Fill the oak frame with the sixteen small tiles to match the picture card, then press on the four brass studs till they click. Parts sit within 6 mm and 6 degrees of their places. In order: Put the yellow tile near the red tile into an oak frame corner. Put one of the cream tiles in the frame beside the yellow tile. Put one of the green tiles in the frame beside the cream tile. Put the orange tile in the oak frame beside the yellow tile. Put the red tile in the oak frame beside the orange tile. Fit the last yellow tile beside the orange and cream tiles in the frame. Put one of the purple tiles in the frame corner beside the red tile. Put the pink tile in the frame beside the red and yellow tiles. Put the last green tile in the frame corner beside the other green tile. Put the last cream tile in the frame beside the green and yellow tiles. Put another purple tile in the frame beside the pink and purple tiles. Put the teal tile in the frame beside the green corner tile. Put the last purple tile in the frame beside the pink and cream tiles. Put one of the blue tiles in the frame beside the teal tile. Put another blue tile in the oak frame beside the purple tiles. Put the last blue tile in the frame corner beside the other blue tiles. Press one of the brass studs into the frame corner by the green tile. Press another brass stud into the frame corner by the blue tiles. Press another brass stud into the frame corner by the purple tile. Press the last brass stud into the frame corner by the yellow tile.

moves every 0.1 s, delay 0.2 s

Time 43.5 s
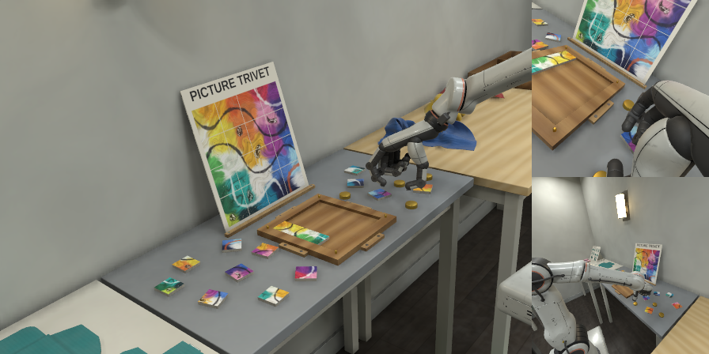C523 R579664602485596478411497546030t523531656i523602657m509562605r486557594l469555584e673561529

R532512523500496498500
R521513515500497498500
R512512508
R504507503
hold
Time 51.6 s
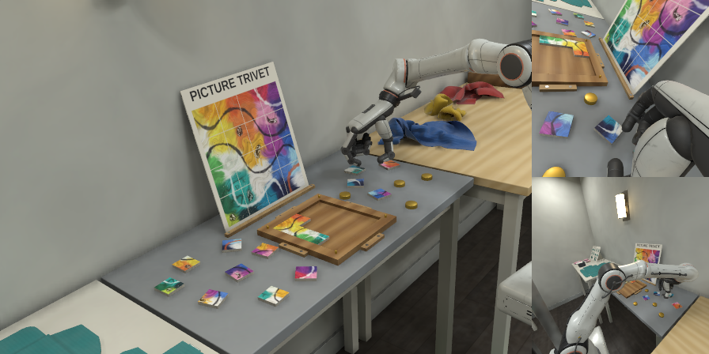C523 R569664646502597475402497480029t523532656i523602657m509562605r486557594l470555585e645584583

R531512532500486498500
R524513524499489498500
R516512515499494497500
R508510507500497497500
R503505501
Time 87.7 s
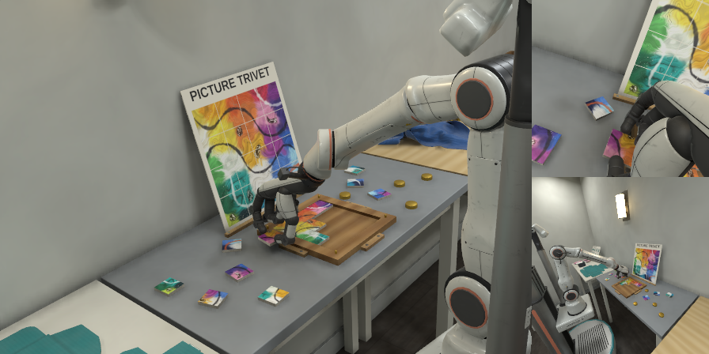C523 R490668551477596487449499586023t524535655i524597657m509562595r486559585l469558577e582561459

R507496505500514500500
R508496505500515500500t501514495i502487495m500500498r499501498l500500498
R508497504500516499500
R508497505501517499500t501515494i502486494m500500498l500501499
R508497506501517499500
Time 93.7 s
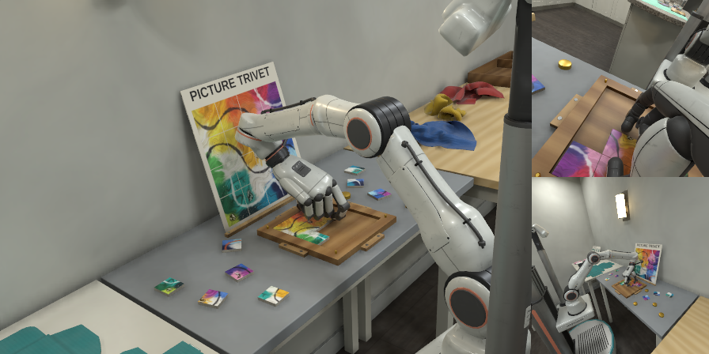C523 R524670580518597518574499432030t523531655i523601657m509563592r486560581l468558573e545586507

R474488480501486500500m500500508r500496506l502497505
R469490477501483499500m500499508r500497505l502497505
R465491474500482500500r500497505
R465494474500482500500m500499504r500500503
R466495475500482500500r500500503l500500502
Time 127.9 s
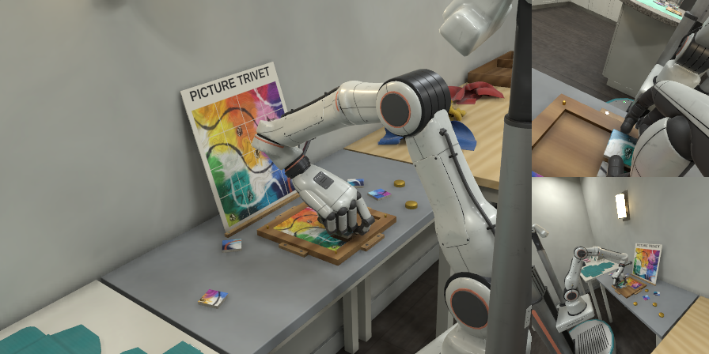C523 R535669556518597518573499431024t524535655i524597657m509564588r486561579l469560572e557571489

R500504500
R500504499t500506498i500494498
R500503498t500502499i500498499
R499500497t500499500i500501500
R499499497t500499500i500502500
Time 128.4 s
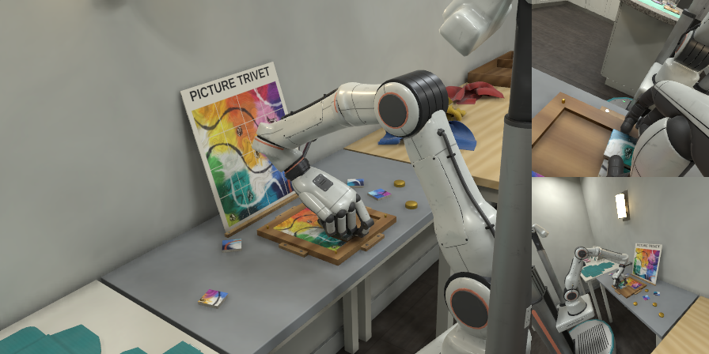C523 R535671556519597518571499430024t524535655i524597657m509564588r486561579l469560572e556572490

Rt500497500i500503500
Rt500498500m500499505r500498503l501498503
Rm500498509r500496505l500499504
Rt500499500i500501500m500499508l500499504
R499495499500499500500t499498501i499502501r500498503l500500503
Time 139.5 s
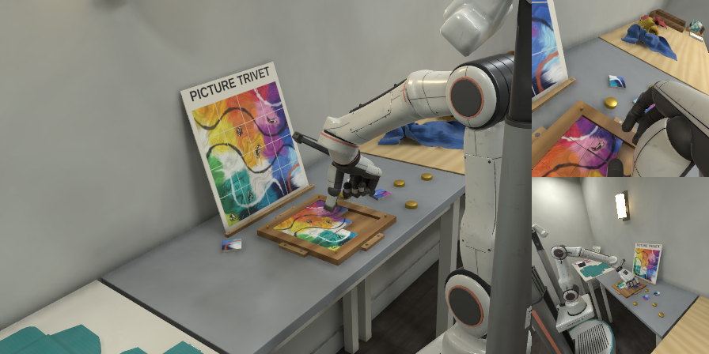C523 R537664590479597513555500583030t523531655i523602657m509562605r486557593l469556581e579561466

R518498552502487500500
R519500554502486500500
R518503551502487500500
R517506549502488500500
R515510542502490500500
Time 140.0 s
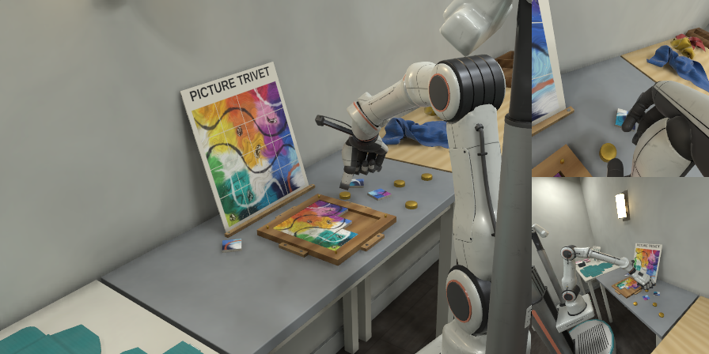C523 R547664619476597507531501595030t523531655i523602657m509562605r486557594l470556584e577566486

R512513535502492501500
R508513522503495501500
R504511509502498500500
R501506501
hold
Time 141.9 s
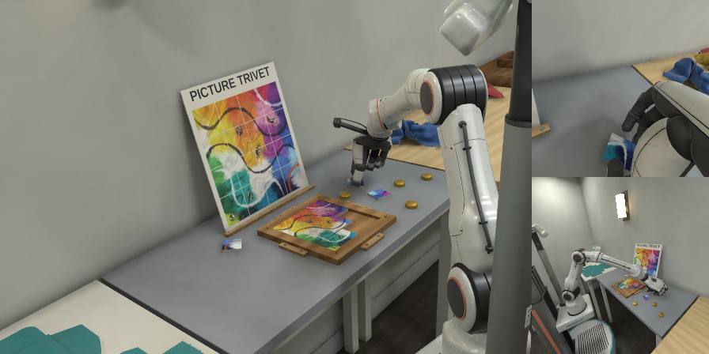C523 R552672634474597505518500598030t523531655i523602657m509562605r486557594l470556584e578573502

R500504499t501505499i501495499
hold
Rt501504500i501495500
R500499499t500501500i500499500
Rt500506498i500494498m500499498r500500498l500500499
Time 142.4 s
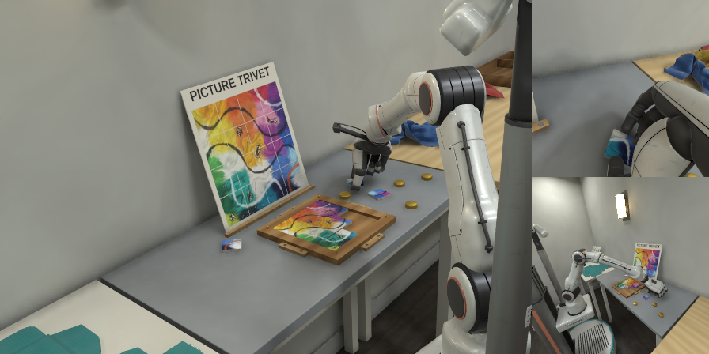C523 R552675634475597505519499598024t524535655i524597657m509562605r486557594l470556584e578574503

Rt501512496i502489495m500499495r500500496l501500496
Rt501516495i502485494r500500496
Rm500500495r500500496l501501496
R500495497t501517495m500500495r500500496l501501496
R500490494500498500500i503485494r500500496
R499484486501495500500m500500496r500501496l500501497
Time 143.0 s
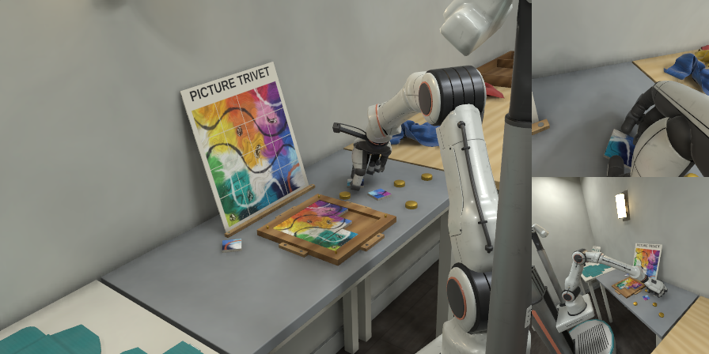C523 R552675634475597505519500598023t524535655i524597657m509562599r486557589l470556580e578573502

R498482477500491500500m500500496r500501496l500501497
R496482468500487500500
R495484461500484500500t502516494m500501496r499501496l500501497
R495487456500482500500
R495490455499481500500
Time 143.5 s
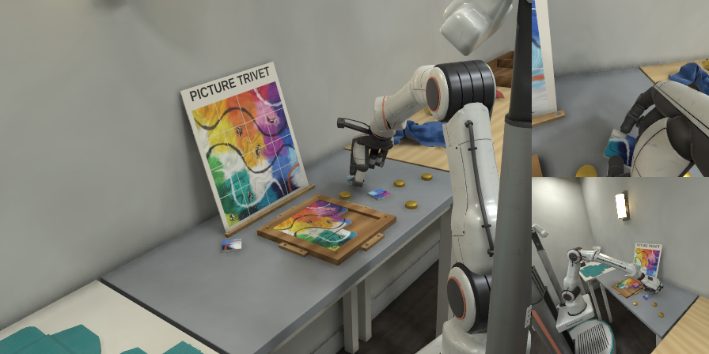C523 R550667622474597502503499600023t524536656i524597657m509562593r486558583l470558575e580567490

R494493454498481500500m500502498r500502498l500501499
R494495456499482501500
R494496455499481501500
R494497455498481500500
R494499455498481500500
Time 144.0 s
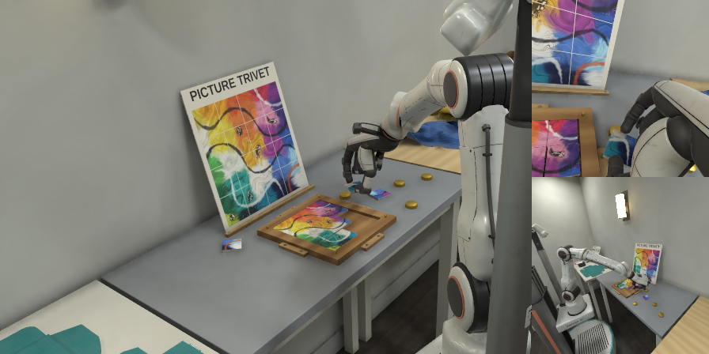C523 R547663598475597495470498595024t524535656i524597657m509564589r486560580l469560572e582563475

R494501456498482501500
R494503456498482501500
R494505457498482500500
R495508462498484500500
R496510469498487500500
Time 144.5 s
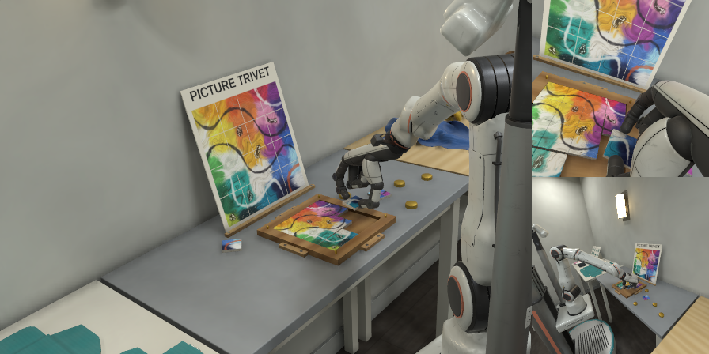C523 R543663574479597487440498580024t524535656i524597657m509564589r486560580l469560572e583561464

R497511481498492500500
R499509491498496501500
R500505497
R501501499499499500500
hold
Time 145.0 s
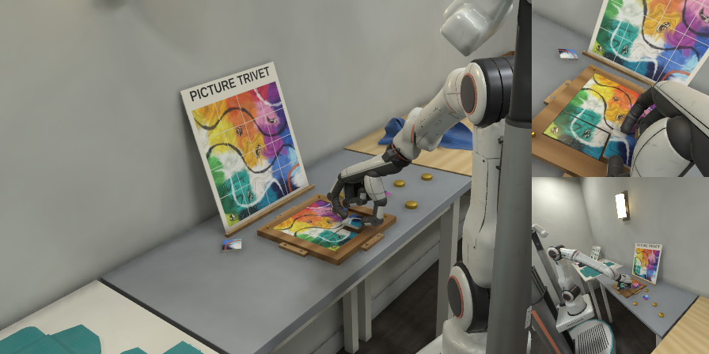C523 R541669562481597482428499569024t524535656i524597657m509564589r486560580l469560572e583561463

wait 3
R500500500
hold
R500500500
hold
hold
R500501500
R501503500
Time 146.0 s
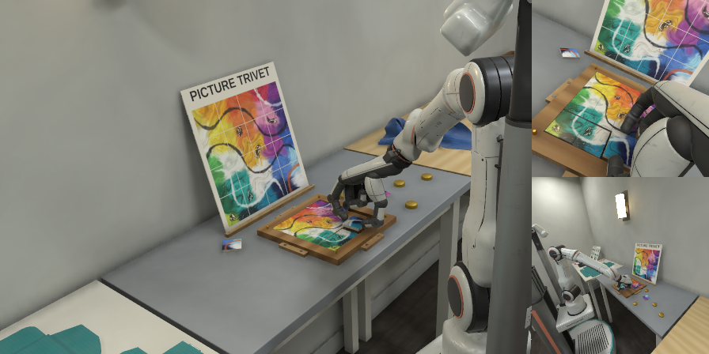C523 R541669562482597482427499569024t524535656i524597657m509564589r486560580l469560572e583561463

R501505500
R500505500t501513495i501489496r500501500
R499503498t500504499i500496499
R498501497t500499500i500501500r500499500
Rt500498500r500499500
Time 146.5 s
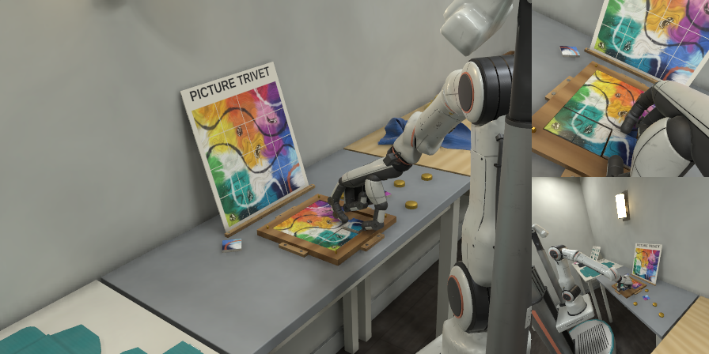C523 R541671562482597481427499569024t524536656i524597657m509564589r486560580l469560572e583561465

Rt500497500i500502500
R500500499i500503500
Ri500502500
R500499499t500497501i500502500
R501496501t500496502i500502501
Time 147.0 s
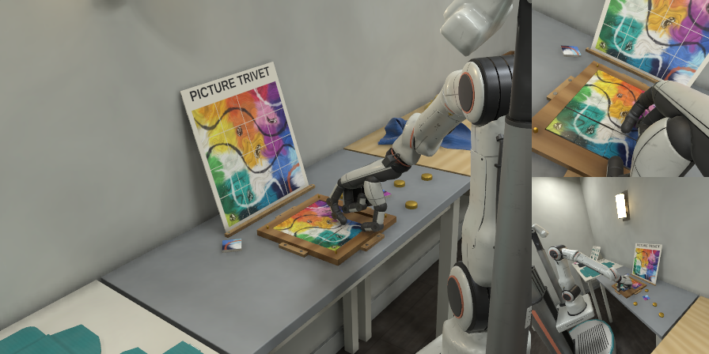C523 R541671562482597482427499569027t524534655i524600657m509564589r486559580l469560572e583561464

R502491503t499496502
R506487511500502500500t499499500m500499505r500499503l501498503
R510485520500504500500i499500500m500497510r500499505l500498504
R515486530500506500500t500501499m500497510r500499505l501497508
R519488539500508500500t500501499m500499510r500499508l500499505
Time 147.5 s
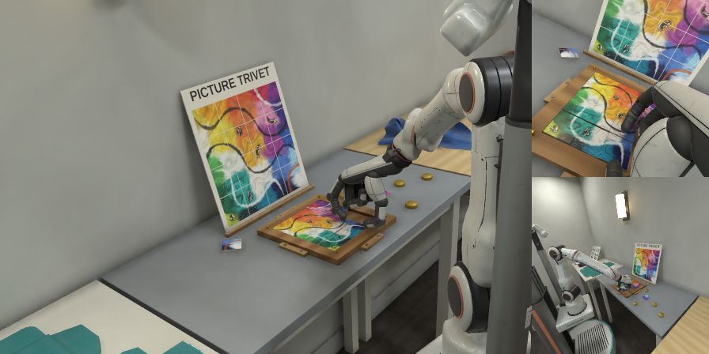C523 R542667565481597482429499570032t523530657i524602658m509564591r486559582l469558574e583561465

R520493543500509500500m500500507l500500504
R521496545501509500500r500499506l500500502
R522499544501509500500l501500502
R522502544501509500500m500500501r500500503l501500502
R521505543501509500500l501500502
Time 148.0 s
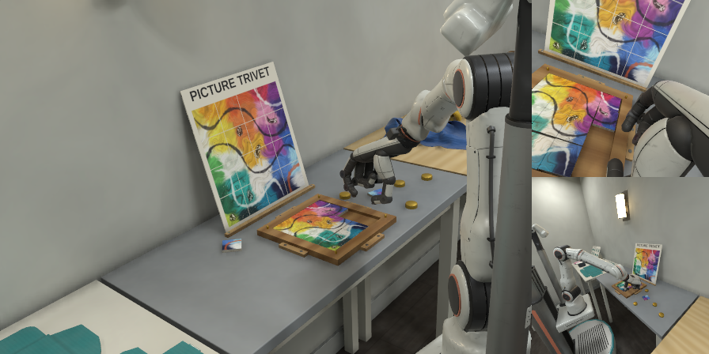C523 R554663589478596484441500581029t523531655i523602658m509561605r486557592l469557581e585564480

R519508541501509500500
R516512534502508499500l500499501
R512515524502505499500l500499501
R507513514502503500500
R503509506502502500500
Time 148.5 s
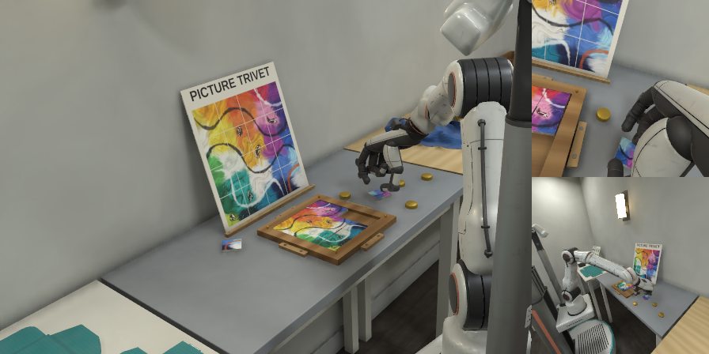C523 R564668609477596487453500588029t523531655i523602658m509561605r486557594l469556584e588570495

R501504500
hold
hold
hold
hold
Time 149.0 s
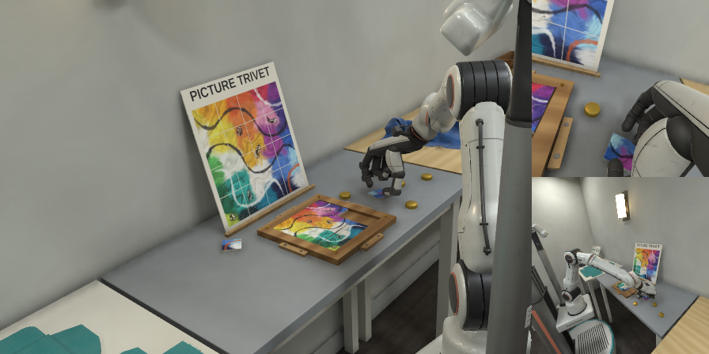C523 R565671611476597489454499589029t523531655i523602658m509561605r486557594l469556584e588570497

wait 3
R501502500
R501505501
R501507500
R501507499t500503499i500497499
R500505499t501505499i501495499
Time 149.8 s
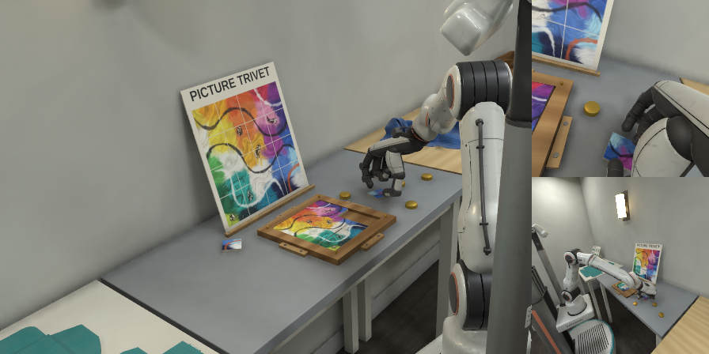C523 R565672611476597489454499589029t523531655i523602658m509561605r486557594l469556584e588571498

hold
Rt501504500i501495500
Ri500497499
Rt501508498i501492497m500500497r499500497l501500498
Rt501514495i502487494m500499495r500500496l501501496
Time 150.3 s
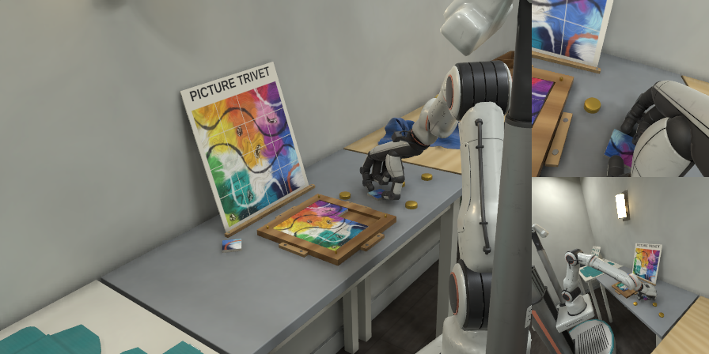C523 R565674611476597489454499589023t524535655i524597657m509561605r486557594l469556584e588571498

Rt501516494i502485494r500500496
Rt501517494m500500495r500500496l501501496
R500495499500502500500i503485494m500500495r500500496l501501497
R500491498500504500500r500500496l501501497
R498488496500507500500m500500496r500501496l500501497
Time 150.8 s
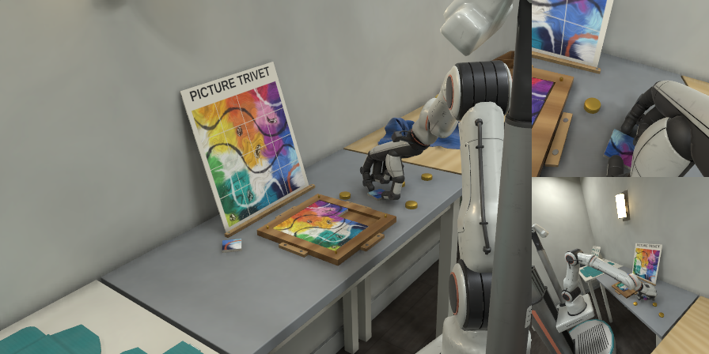C523 R565674611476597489455499589023t524535655i524597657m509561598r486557588l470557578e588571498

R497488494500511500500m500500496r500501496l500501497
R496488492500515500500
R495490491500517500500m500501497r499501496l500501497
R495491491500518499500
R495492491500518499500m500502498r499502498
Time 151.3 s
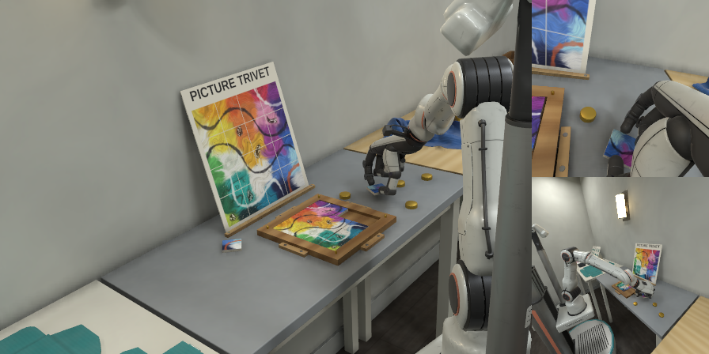C523 R563668608474596495481499598023t524535655i524597657m509562592r486558581l469559574e585566487

R495493492500517499500
R495494492500517499500m500502498r500502499
R495495492500515499500
R495496493500514500500
R496497493500513500500
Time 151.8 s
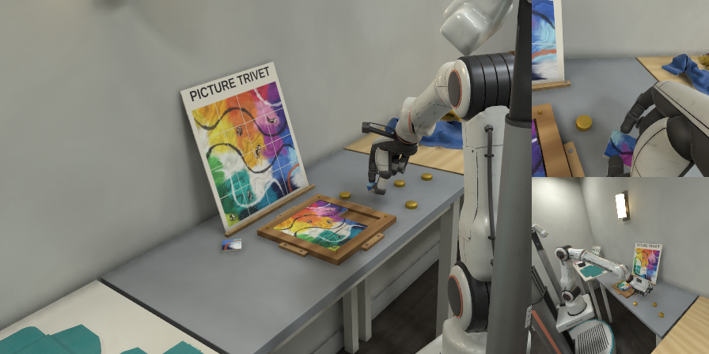C523 R561665605474596503510500600024t524535655i524597657m509564589r486560580l469559573e583563475

R496497493500513499500
R495497493500514499500
R495497494500514499500
R495498493499515499500
R495498492499517500500
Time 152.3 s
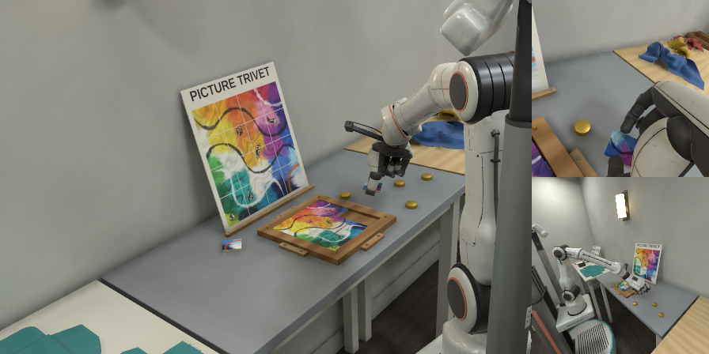C523 R559664602476596510535499594024t524535655i524597657m509564589r486560580l469559573e581562470

R495497492500518500500
R495498492500519499500
R494498492499519499500
R494498492499518500500
R494499492499518500500
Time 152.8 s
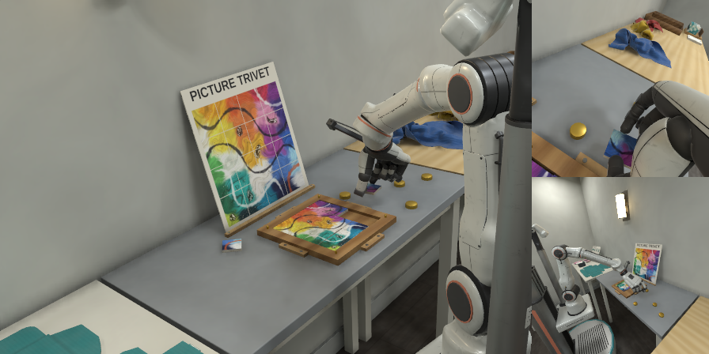C523 R556663598481596519567499574024t524535655i524597657m509564589r486560580l469559573e580562468

R494500492499519500500
R494500492499519499500
R494500492499519499500
R494500492499519500500
R495501492498519500500
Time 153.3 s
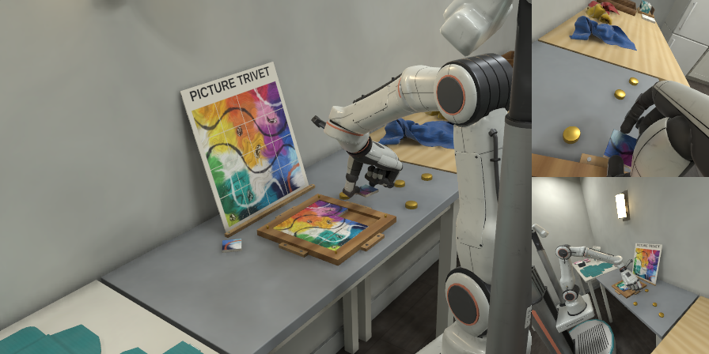C523 R553662594489596525589498546024t524535655i524597657m509564589r486560580l469559573e576563473

R495500492498518500500
R494501492499518500500
R494501492499519500500
R494501492499519500500
R494501492499519501500
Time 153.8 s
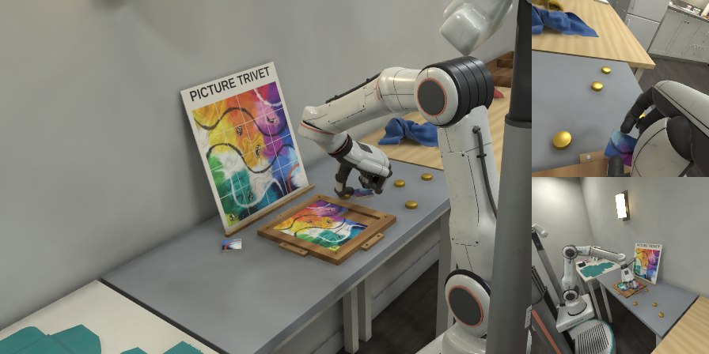C523 R550662591497596527599499516024t524535655i524597657m509564589r486560580l469559573e569565480

R494502492498519501500
R494502492498519500500
R494503492499519500500
R495503492499518501500
R495503493498518501500
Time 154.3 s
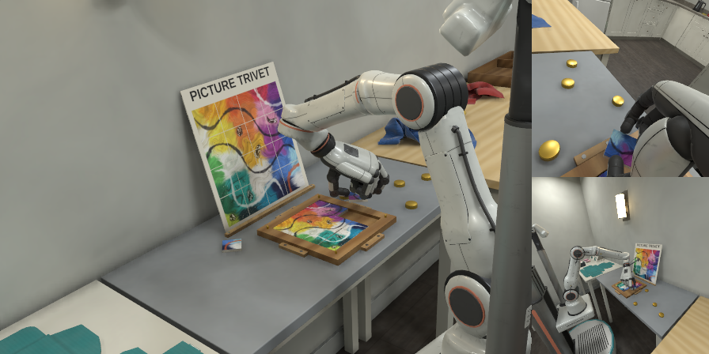C523 R547662587506596526598499480024t524535655i524597657m509564589r486560580l469559573e562570489

R495503493499519501500
R494505492499519500500
R495505492499519500500
R495506493499518501500
R496507494499515501500
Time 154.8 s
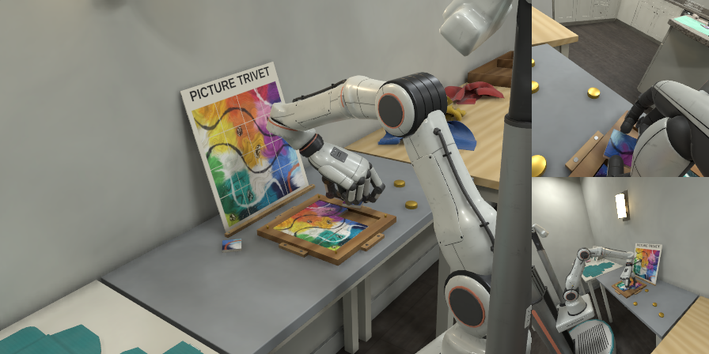C523 R544665583516596522583499444024t524535655i524597657m509564589r486560580l469559573e557575498

R497507495499512501500
R498507497499508501500
R500506498500505500500
R500503499500502500500
hold
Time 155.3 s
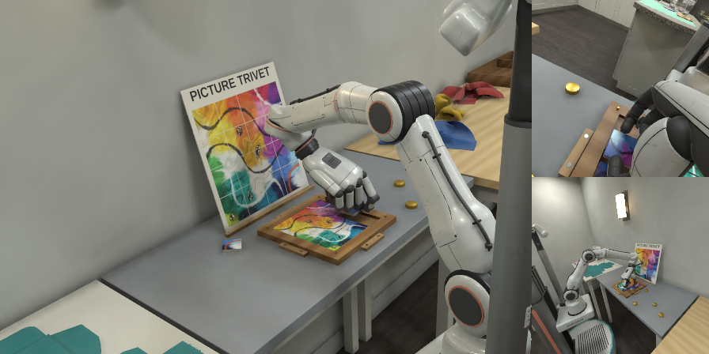C523 R543668581519596518572499431024t524535655i524597657m509564589r486560580l469559573e555579504

hold
R501499499
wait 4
R501502499
R501504499
R501505499
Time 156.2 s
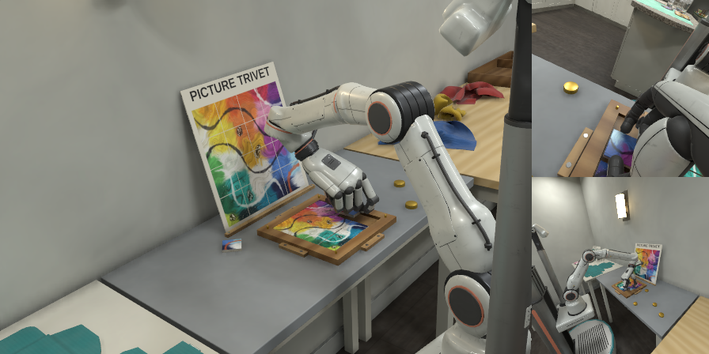C523 R543669581519597518572499431024t524535655i524597657m509564589r486560580l469559573e555580504

R501505499t501513495i501489496
R499503501t500504499i500496499
R498500502t500499500i500501500
R498499501t500498500
Rt500497500i500502500
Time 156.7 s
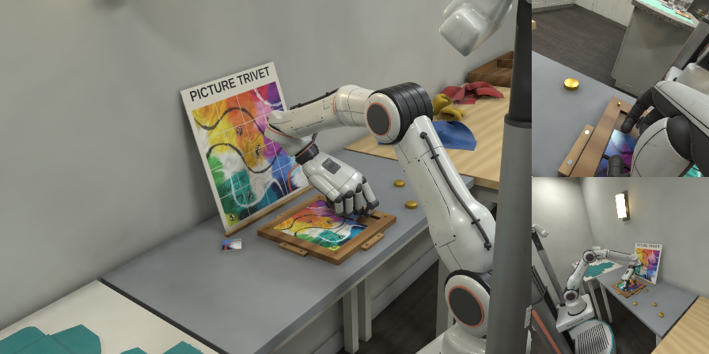C523 R543671581519597518572499431024t524536655i524598657m509564589r486560580l469559573e554580505

Ri500502500
Ri500502500
Rt500498500
R499495499500499500500t499497502i500502500
R496491498500498500500t499497502
R487487494500496500500t499499501m500498506r500499502l500499502
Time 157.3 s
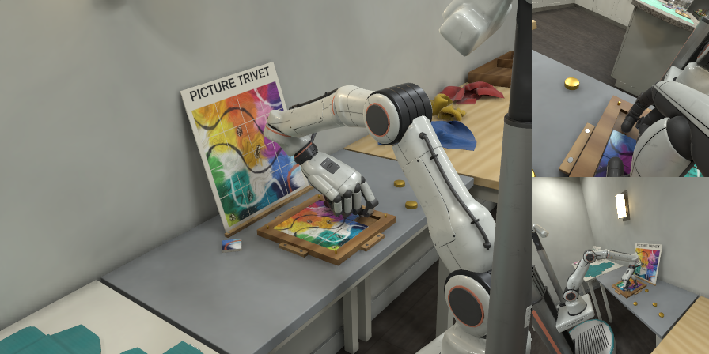C523 R542670581518597518573499432030t523531656i524601657m509564589r486560580l469559573e554580505

R478486489500493500500t500501499i499501500m500497510r500497509l501497508
R467487485500489500500i499500500m500497511l500499506
R459489482500487500500m500500509r500499504l500499503
R455492482500486500500m500501506r500500503l500500502
R455494482500486500500m500501504r500500503l500500502
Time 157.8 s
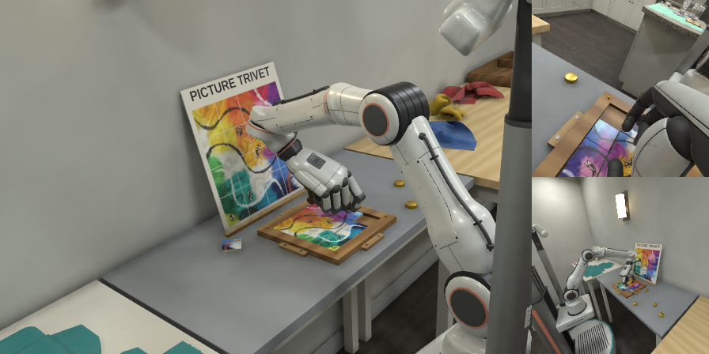C523 R527664576515597521583499444029t523531656i523602657m509561601r486557588l469557579e550579499

R453497483500485501500r500501504l501500502
R454498484500485501500r500500503l501500502
R452499484500486501500r500500503l500500502
R453500485501486501500r500499502l500500502
R452502486501486501500l500499502
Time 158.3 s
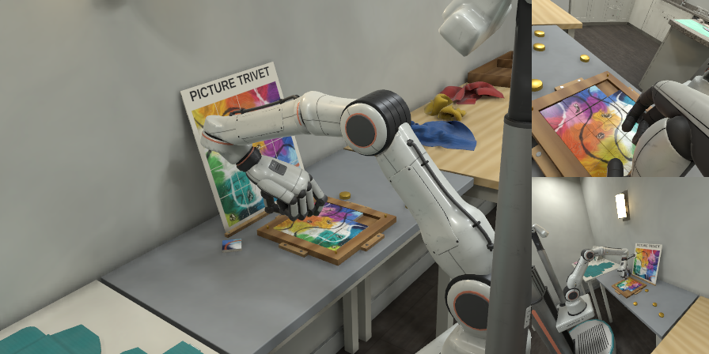C523 R501662568510597524595498468029t523531656i523602657m509562605r486558593l469557582e540581493

R454504487500486501500
R454506488500486501500l501499501
R456508489500487501500
R462510492500489501500
R471511495500491501500
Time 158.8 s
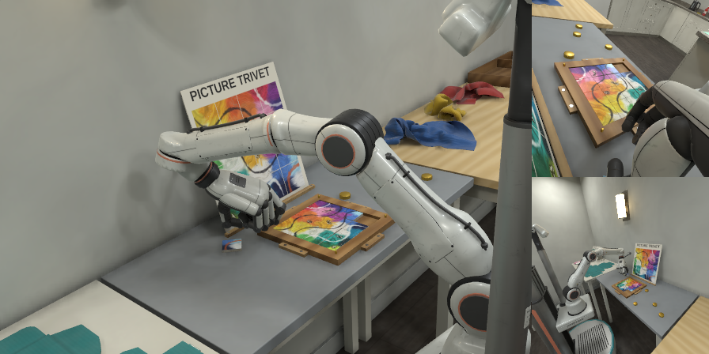C523 R475665561504597525600498493029t523531656i523602657m509562605r486557594l470556584e527589490

R483511497500494502500
R493508499501497502500
R499504500
hold
hold
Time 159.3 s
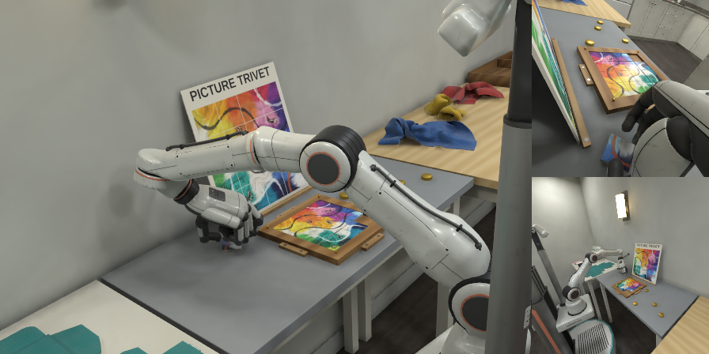C523 R465671559501596526600499503029t523531656i523602657m509562605r486557594l470556584e522594489

hold
hold
R502499501
hold
hold
hold
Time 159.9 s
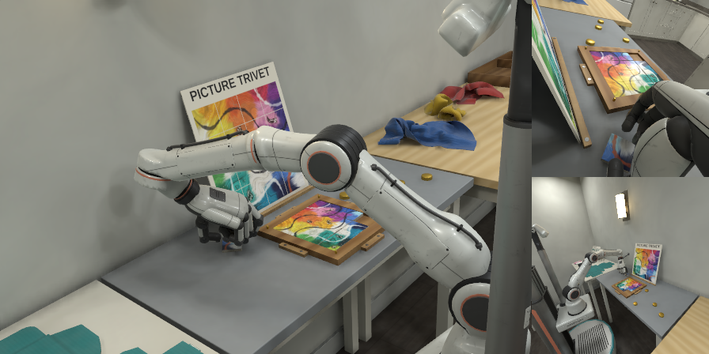C523 R466671560500597526600499503029t523531656i523602657m509562605r486557594l470556584e522593489

R501503500
R501506500
R501507500
R501506500t500502499i500497499
R501504500t501505499i501495499
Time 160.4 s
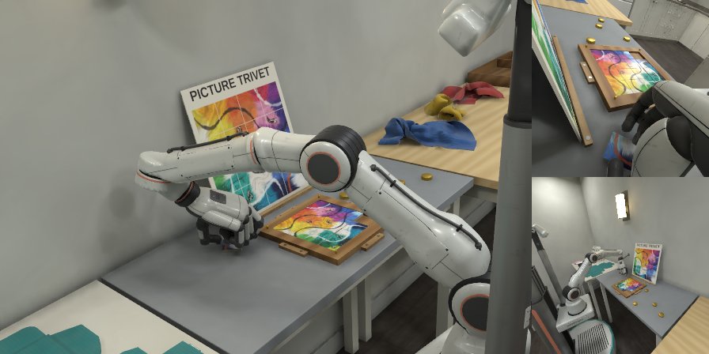C523 R466673560500597526600499503029t523531656i523602657m509562605r486557594l470556584e522594489

hold
R502499500t501504500i501495500
Rt500501500i499500500
Rt500506498i500495498m500500499r500500498l500500499
R501500500t501512496i502490496m500499495r500500496l500500496
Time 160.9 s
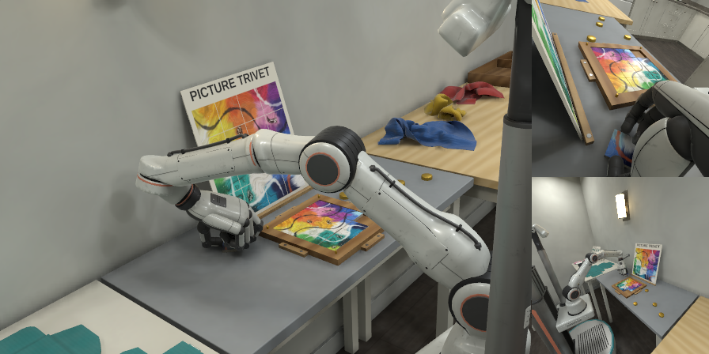C523 R466674560500597526600499503023t524535655i524597657m509562605r486557594l470556584e522594489

Rt501516494i502485494r500500496l501501496
R501499500m500500495r500500496l501501496
R503495500500499500500m500500495r500500496l501501496
R506490500500498500500r500500496
R516484502500496500500m500500496r500501496l500501497
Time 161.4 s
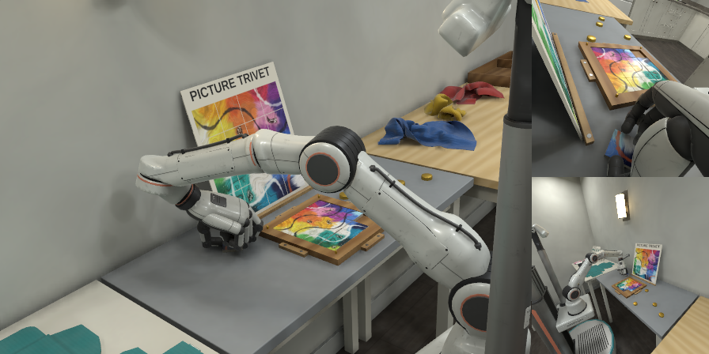C523 R466673560500597526600499504023t524535655i524598656m509561597r486557587l470557578e522594489

R527482505500493500500m500500496r499501496l500501497
R540482507500490500500
R549484508500488500500m500501496r499501496l500501497
R553487508500487500500
R553490509500487499500
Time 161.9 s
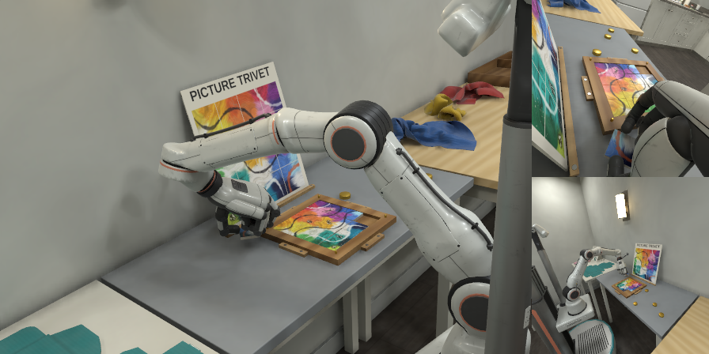C523 R485665563495596526598500521023t524535655i524598656m509562591r486558582l469558574e539578484

R554493509500487499500i503485494m500502498r500502499l500501499
R555494509500487499500
R556495509500486499500
R555496509500487499500r500502499
R555498510501487499500
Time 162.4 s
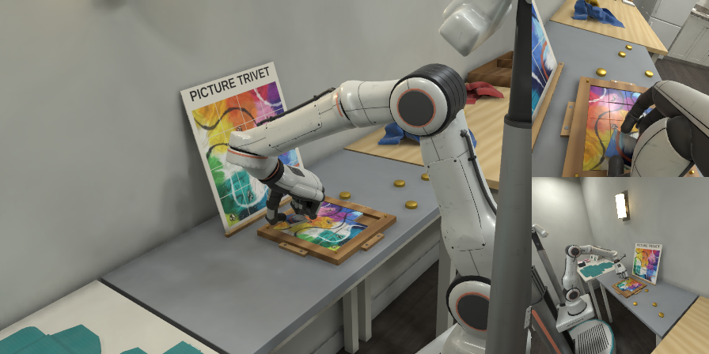C523 R510663567488597523590500544024t524535655i524598656m509564589r486560580l469560572e565564472

R555500510501487499500
R554502510501487499500
R552504509501487499500
R545507508501489499500
R537509506501492499500
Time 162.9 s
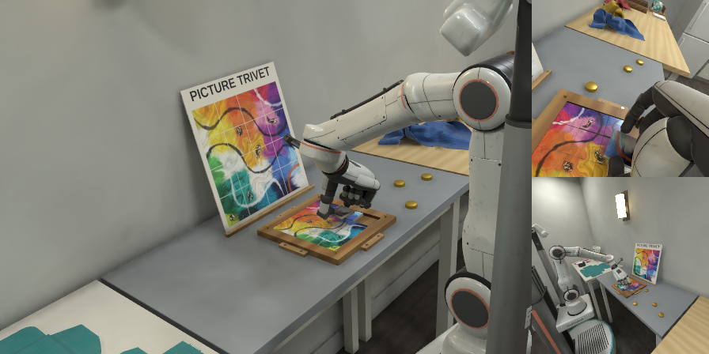C523 R539664572482597519575501566024t524535655i524598656m509564589r486561579l469560572e583561457

R523509504501495498500
R512508502
R504504502501500499500
R501501501
hold
